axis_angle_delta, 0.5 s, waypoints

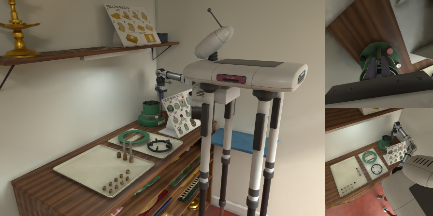R 774 -334 1048, 0 -1 -100, -96 29 -1, 13. Base. Camera -401 1225 1613, 57 -76 -31, -80 -59 -2

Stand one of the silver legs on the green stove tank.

position: 0.0 0.0 -0.7; rotation: 0.99 -0.14 0.05 0.6; gripper: 2.6
base: 0.0 0.1 0.0
